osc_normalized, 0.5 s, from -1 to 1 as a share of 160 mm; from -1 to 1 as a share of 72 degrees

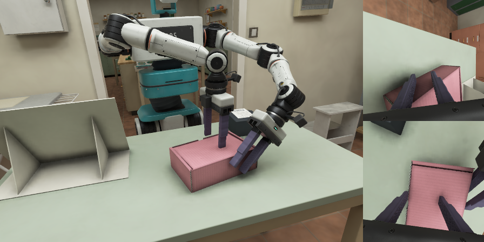R 476 34 891, -7 -1 -100, 99 10 -7, 81. L 600 56 848, 7 -70 -71, 8 -70 71, 40. Base. Camera 1078 -257 1230, -89 26 -38, 31 95 -7

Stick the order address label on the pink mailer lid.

[-0.018, -0.191, 0.404, 0.005, -0.005, 0.059, 0.37, 0.088, 0.094, 0.304, 0.096, -0.117, -0.161, 0.12, 0.000, 0.000, 0.000]
